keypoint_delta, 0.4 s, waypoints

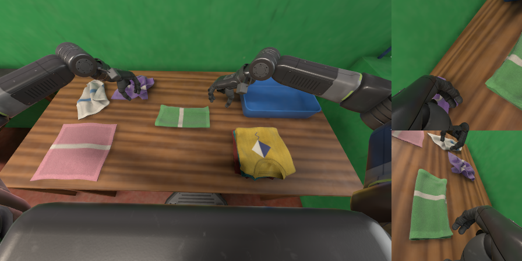R 101 443 397, 0 100 -5, -84 2 55, 52, tips 14 14 125, 24 80 126, 6 80 125, -10 40 66, -21 39 59. L -272 435 432, 0 100 -8, -43 -8 -90, 33, tips 15 -23 124, 23 -71 125, 6 -71 125, -10 -41 66, -21 -39 60. Base. Camera 566, 0 87 50, 100 0 0

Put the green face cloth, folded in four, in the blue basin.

R353554496519502541482499479t500496500i500504499m500504500r500500499l500500500 L499500500499500497503501505t500500500i500500500m500500500r500500500l500500500 B500500500
